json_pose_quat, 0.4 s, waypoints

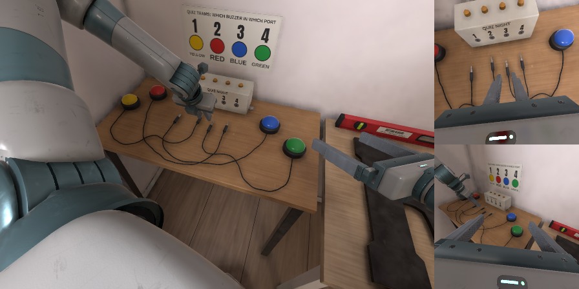R 538 26 281, 49 78 -39, 81 -57 -12, 128. L 533 462 112, 44 17 -88, 34 -94 -1, 28. Base. Camera 115 51 640, 49 41 -77, 64 -77 0
{"right": {"position": [0.538, 0.026, 0.281], "rotation": [0.300, -0.755, -0.355, -0.463], "gripper": 0.128}, "left": {"position": [0.533, 0.462, 0.112], "rotation": [0.046, -0.956, -0.167, -0.238], "gripper": 0.028}, "base": [0.000, 0.000, 0.000]}

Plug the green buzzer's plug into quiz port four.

{"right": {"position": [0.537, 0.026, 0.281], "rotation": [0.299, -0.755, -0.355, -0.462]}, "left": {"position": [0.544, 0.462, 0.066], "rotation": [0.043, -0.956, -0.166, -0.240]}}
